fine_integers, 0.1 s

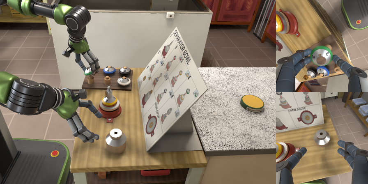R 506 -217 94, 68 0 -73, 1 -100 0, 81, tips 0 -50 145, 12 49 146, -12 49 146. L 413 124 78, 33 -10 -94, -75 57 -33, 51, tips 0 34 145, 12 -35 147, -12 -34 147. Base. Camera 647 -744 651, -2 79 -61, 100 5 4
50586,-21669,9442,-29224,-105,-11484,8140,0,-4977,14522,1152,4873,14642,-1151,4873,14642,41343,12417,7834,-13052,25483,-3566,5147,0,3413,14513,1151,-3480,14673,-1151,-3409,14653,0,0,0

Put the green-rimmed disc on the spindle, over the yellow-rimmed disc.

50605,-21650,9437,-29224,-106,-11482,8112,0,-4962,14539,1151,4883,14634,-1152,4883,14634,41364,12393,7939,-6878,27457,-2523,3691,0,2161,14277,1151,-2203,14474,-1152,-2421,14467,-9,-9,-2
